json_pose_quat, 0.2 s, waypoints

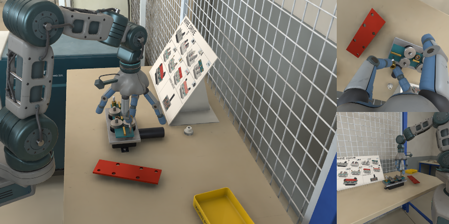R 469 -58 133, 0 0 -100, 71 71 0, 10, tips 0 -15 157, 101 0 154, 0 14 157, -101 0 153. Base. Camera 24 -908 773, 48 69 -54, 84 -54 6
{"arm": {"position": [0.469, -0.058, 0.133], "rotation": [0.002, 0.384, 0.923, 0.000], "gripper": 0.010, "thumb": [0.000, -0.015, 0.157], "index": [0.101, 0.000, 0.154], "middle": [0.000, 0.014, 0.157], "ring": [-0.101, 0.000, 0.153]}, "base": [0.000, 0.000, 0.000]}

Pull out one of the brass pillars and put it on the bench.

{"arm": {"position": [0.465, -0.065, 0.141], "rotation": [0.002, 0.381, 0.924, 0.000], "gripper": 0.000, "thumb": [0.000, -0.008, 0.154], "index": [0.097, 0.000, 0.156], "middle": [0.000, 0.004, 0.152], "ring": [-0.099, 0.000, 0.155]}}
